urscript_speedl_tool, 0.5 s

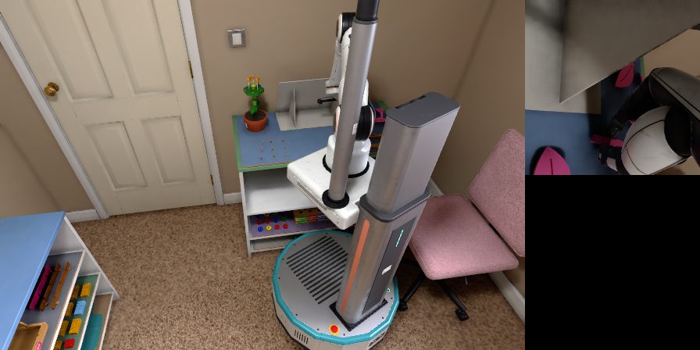R 474 978 1487, 38 88 -28, 52 5 85, 1, tips 20 51 176, 23 83 178, 9 64 89, -14 61 80, -31 59 73. Base. Camera 1766, -2 67 74, 100 4 0

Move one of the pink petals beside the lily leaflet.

speedl(in_tool([0.000, -0.001, 0.000, 0.00, 0.00, 0.00]), a=5)
rq_move(238)
set_thumb([0.001, -0.014, 0.001])
set_index([-0.002, 0.012, 0.001])
set_middle([0.000, 0.000, 0.006])
set_ring([0.000, -0.002, 0.005])
set_little([-0.001, -0.004, 0.006])
set_base([0.000, 0.000, 0.000])
